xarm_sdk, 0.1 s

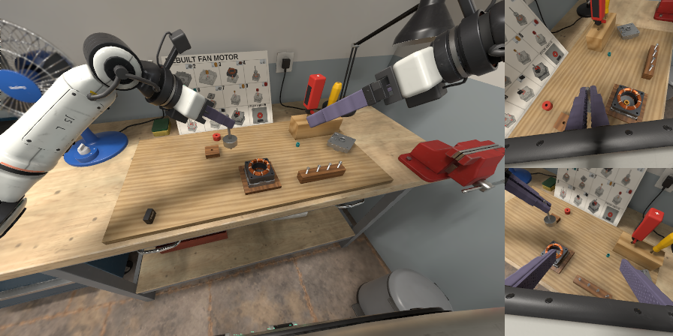R 474 -232 1152, 61 35 -71, 50 -87 0, 128. L 571 6 1083, 44 -58 -68, -80 -60 0, 7. Base. Camera 150 -10 1330, 69 -9 -72, -12 -99 0
right.set_servo_cartesian([473.6, -232.3, 1151.9, 179.8, -44.9, 30.1])
right.set_gripper_position(850)
left.set_servo_cartesian([571.3, 6.0, 1082.7, -179.9, -46.9, -53.2])
left.set_gripper_position(49)
base.move(0.0, 0.0, 0.0)

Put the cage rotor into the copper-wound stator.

right.set_servo_cartesian([473.5, -232.7, 1152.0, 179.8, -44.9, 30.1])
left.set_servo_cartesian([534.0, -34.6, 1091.7, -180.2, -47.0, -53.2])
left.set_gripper_position(0)
